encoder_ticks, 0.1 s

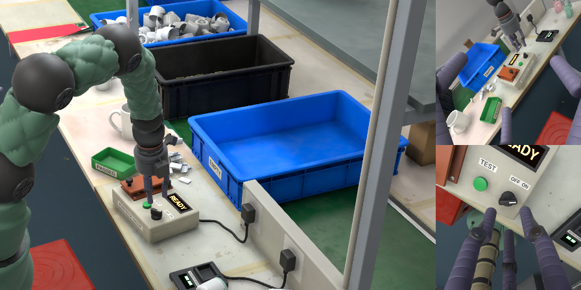R joints 21 13 59 70 140 -28 -3, 508 -337 137, 13 -4 -99, 24 -97 7, 35. L joints 18 38 19 96 61 73 20, 493 59 326, 0 -99 -15, -99 2 -12, 102. Torso joints 392. Camera -971 -733 1209, 85 14 -52, 18 -98 4
2289,2196,2723,2839,3641,1725,2017,35,2257,2475,2270,3138,2740,2877,2271,102,392

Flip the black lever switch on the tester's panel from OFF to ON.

2284,2007,2848,2928,3429,1823,2223,75,2257,2475,2269,3137,2740,2876,2272,102,392
